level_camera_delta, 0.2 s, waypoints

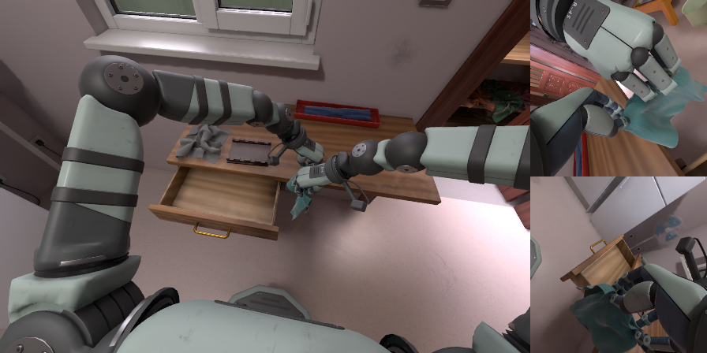R 110 485 281, 2 100 10, -98 0 18, 0, tips 12 36 102, 19 48 105, 3 49 104, -11 45 103. L 126 485 367, 2 99 11, -98 0 17, 1, tips 14 -36 103, 16 -50 105, 3 -48 105, -10 -45 100. Base. Head 10 55. Camera 1412, 0 82 57, 100 0 0

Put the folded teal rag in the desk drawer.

R500522498509500499500t504521489i499486494m501493497r500500499 L501523498509500499499t502479489i501517493m500508497r500500500 B500500500
